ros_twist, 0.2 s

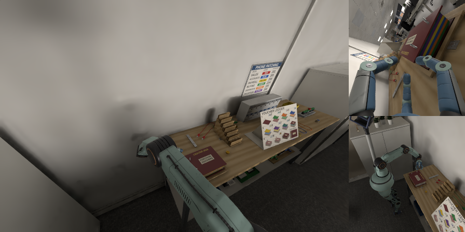R 492 -64 82, -40 -91 -10, 2 10 -99, 46, tips 0 -32 147, 27 15 146, -27 16 146. Base. Camera 50 175 738, 75 -33 -57, -40 -91 0

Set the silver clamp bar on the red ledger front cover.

twist: {linear: {x: 0.029, y: 0.031, z: 0.136}, angular: {x: 0.39, y: -0.13, z: 0.42}}
gripper: {position: 0.045}
thumb: {thumb_x: 0.000, thumb_y: 0.000, thumb_z: 0.000}
index: {index_x: -0.010, index_y: -0.005, index_z: 0.000}
middle: {middle_x: 0.000, middle_y: 0.000, middle_z: 0.000}
cmd_vel: {linear: {x: 0.000, y: 0.000}, angular: {z: 0.00}}
